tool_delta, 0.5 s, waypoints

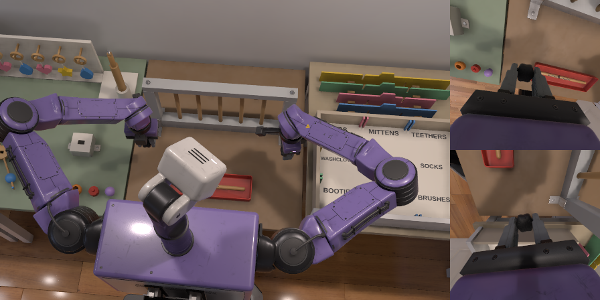R 182 1463 621, 0 100 1, -11 -1 99, 32. L -256 1476 658, 0 100 1, 100 0 -2, 32. Base. Camera 1648, -1 92 39, 100 1 0

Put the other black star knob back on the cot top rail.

R498511370500500452488 L501500370501500367488 B500500501
